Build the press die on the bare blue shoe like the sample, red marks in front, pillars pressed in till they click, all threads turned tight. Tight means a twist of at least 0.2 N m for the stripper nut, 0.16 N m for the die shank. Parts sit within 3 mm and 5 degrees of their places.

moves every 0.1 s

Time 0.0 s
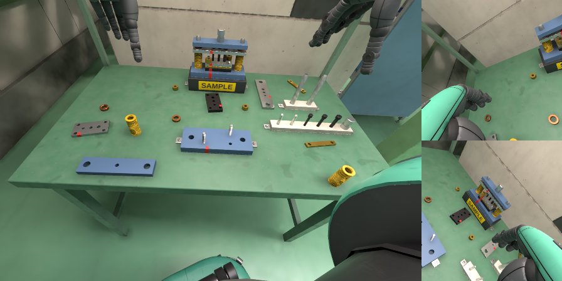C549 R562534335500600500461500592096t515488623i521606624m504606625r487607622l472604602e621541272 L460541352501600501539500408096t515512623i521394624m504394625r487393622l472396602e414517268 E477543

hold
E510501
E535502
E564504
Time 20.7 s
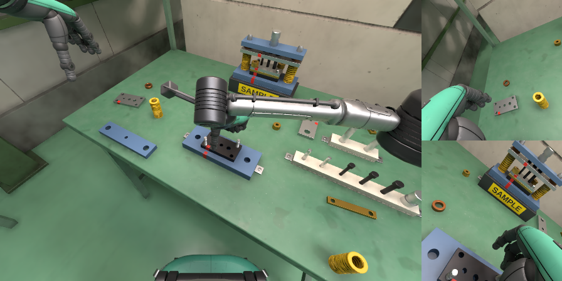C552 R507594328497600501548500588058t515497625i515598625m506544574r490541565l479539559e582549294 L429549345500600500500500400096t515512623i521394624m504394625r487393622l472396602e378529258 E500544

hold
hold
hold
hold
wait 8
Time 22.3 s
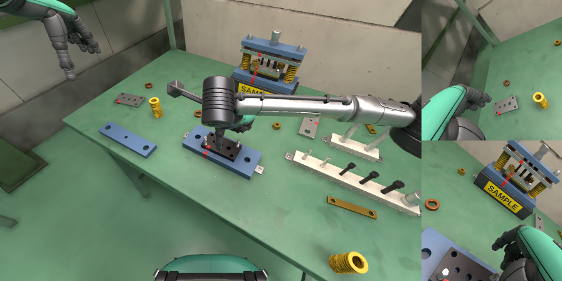C552 R511594327497600502550500587049t515503624i515591626m506544574r490541566l479539559e585546293 L429549345500600500500500400096t515512623i521394624m504394625r487393622l472396602e378529258 E500544

R521498496499503500500t501511487i500492491e517495493
R524497495499503500500t501511485i500490484
R528497495500504499500t501510489i501490484
R531497494500504499500t501512494i501490490
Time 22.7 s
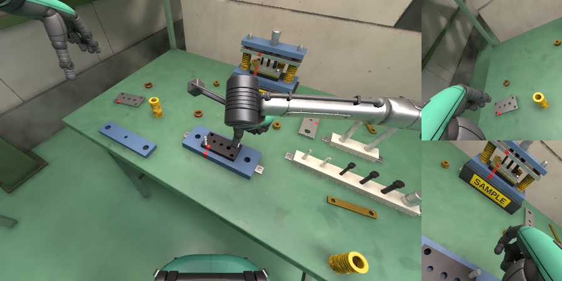C552 R522593325497600501554500584028t516517608i516578609m506544574r490541566l479539559e593545289 L429549345500600500500500400096t515512623i521394624m504394625r487393622l472396602e378529258 E500544

R532497494500504500500t501508498i502490497
R532497495499504500500i501492500
R532497495499504499500t500501500e523493482
R532497494500504499500t500499500i500496500e521492481
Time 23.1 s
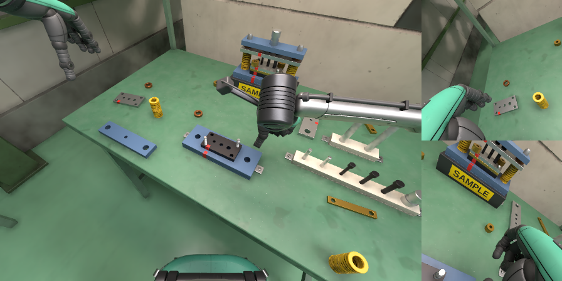C552 R536591323498600501559501580017t517524607i517569608m506544574r490541566l479539559e604543281 L429549345500600500500500400096t515512623i521394624m504394625r487393622l472396602e378529258 E500544

R531497494500504499500t500499500
R532497494499504499500t500503500
R532497494499505499500t500504500
R532497494500505499500t500504498i501495498r500500499
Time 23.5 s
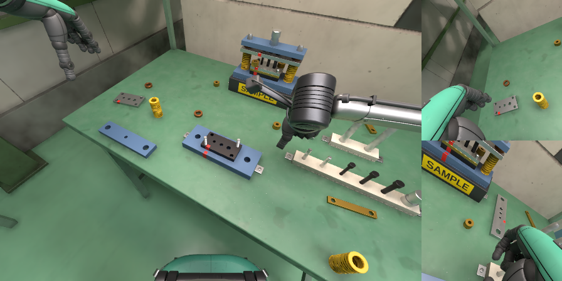C552 R548590321499600500564501577015t517526607i517566608m506544574r490541566l479539559e613541271 L429549345500600500500500400096t515512623i521394624m504394625r487393622l472396602e378529258 E500544

R532497495500504499500t500501500i500499500r500499500
R532498495500504500500t500502499i500497499
R531500494499504500500t500500501i499502501r500500501
R528502495499504499500
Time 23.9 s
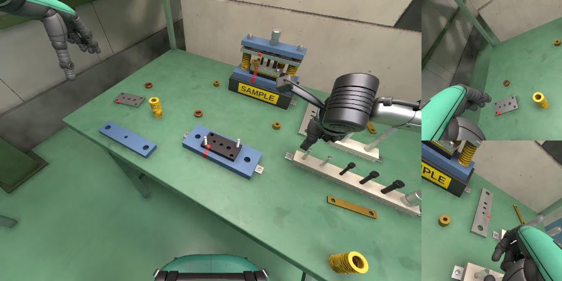C552 R563590318499600500569501572011t517528606i518565608m506544574r490540566l479539559e621539259 L429549345500600500500500400096t515512623i521394624m504394625r487393622l472396602e378529258 E500544

R520507496500504499500
R511513498i500501500
R505516499
R502515500500501499500
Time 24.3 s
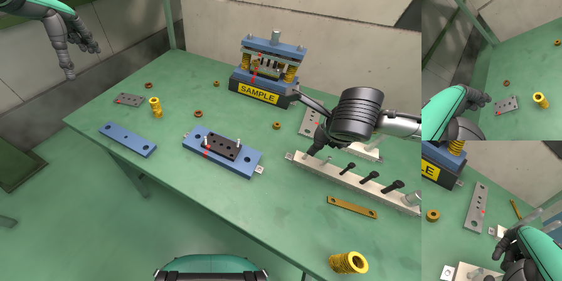C552 R568595317499600500571500570012t517528607i517566608m506544574r490540566l479539559e623539254 L429549345500600500500500400096t515512623i521394624m504394625r487393622l472396602e378529258 E500544

R500509500
hold
hold
hold
R499502501
